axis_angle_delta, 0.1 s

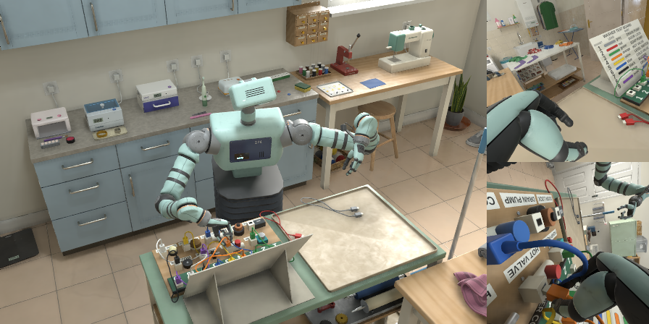R 567 -167 73, 49 26 -83, -27 95 14, 6, tips 13 26 105, 13 53 106, 5 37 54. L 430 333 243, 0 -51 -86, -100 0 0, 16, tips 13 -19 105, 12 -59 105, 5 -36 62. Base. Camera 1916 -290 1320, -83 12 -55, 16 99 -2

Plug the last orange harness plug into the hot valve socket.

right position: 0.1 0.3 0.0; rotation: -0.95 -0.28 0.16 3.6; gripper: 0.0; thumb: 0.0 0.6 -0.2; index: 0.1 -0.7 -0.2; middle: 0.0 0.0 0.0
left position: 0.0 0.0 0.0; gripper: 1.6; thumb: 0.0 0.0 0.0; index: 0.0 0.0 0.0; middle: 0.0 0.0 0.0
base: 0.0 0.0 0.0
